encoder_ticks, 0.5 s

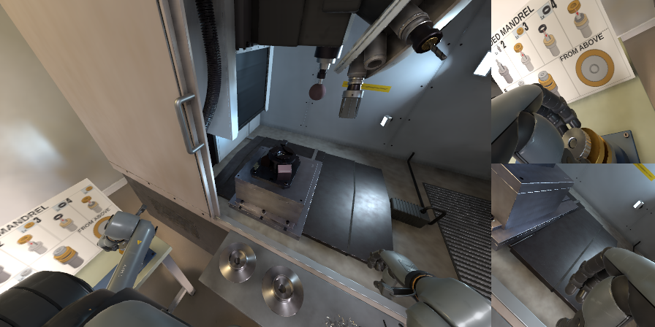R joints -23 60 -15 141 15 -63 49, 409 -276 239, 1 -1 -100, 100 0 1, 30, tips 17 23 124, 26 70 125, 6 70 124, -15 71 121. L joints -27 12 21 112 -15 -86 83, 237 577 136, 1 -1 -100, 25 -97 1, 38, tips 17 -19 123, 26 -73 125, 6 -73 125, -13 -41 66. Torso joints 791. Base. Head 20 40. Camera 129 30 796, 72 26 -64, 34 -94 0
1781,2730,1876,3657,2224,1333,2611,30,17,23,124,26,70,125,6,70,124,-15,71,121,1739,2189,2290,3322,1882,1066,2993,38,17,-19,123,26,-73,125,6,-73,125,-13,-41,66,791,0,0,2048,2277,2503

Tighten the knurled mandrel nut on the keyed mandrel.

1775,2731,1880,3660,2224,1335,2611,30,17,24,124,26,71,125,6,70,125,-15,71,121,1853,2190,2314,3239,1845,874,3193,18,18,-29,122,26,-66,124,6,-66,124,-13,-41,64,791,0,0,2048,2275,2503
